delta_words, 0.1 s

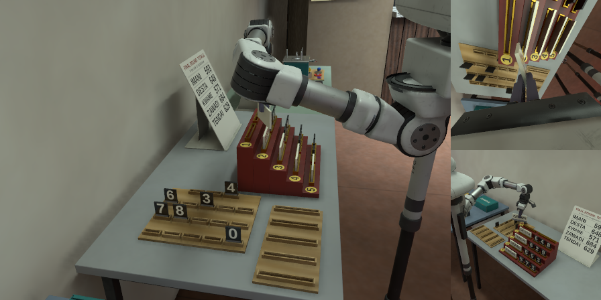R 102 384 1107, 3 98 -17, 98 1 22, 5. Base. Camera 664, -2 43 90, 100 4 0

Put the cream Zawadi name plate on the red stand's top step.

R left 14 up 9 away 30 cw 10 close 5 B500500500
